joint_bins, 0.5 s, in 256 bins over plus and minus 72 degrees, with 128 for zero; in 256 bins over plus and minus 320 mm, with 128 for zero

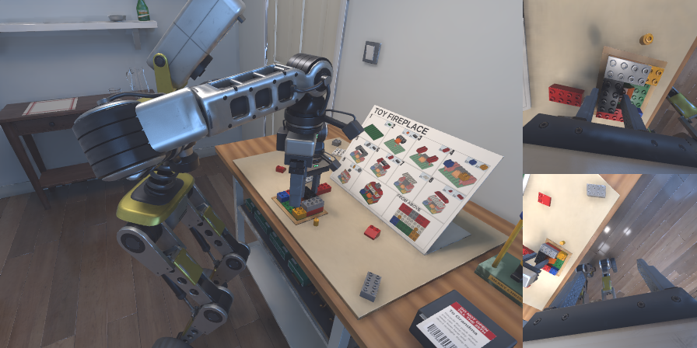R joints 135 48 -113 100 120 -97 48, 410 -232 277, 0 0 -100, -1 -100 0, 93. L joints 88 27 -93 101 -92 87 24, 422 67 61, 0 0 -100, -76 -65 0, 41. Torso joints 343. Base. Camera 442 -704 588, -19 83 -52, 97 23 1

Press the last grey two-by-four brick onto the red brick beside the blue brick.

102 111 119 99 117 149 128 185 140 157 137 155 142 140 126 94 128 128 128 128
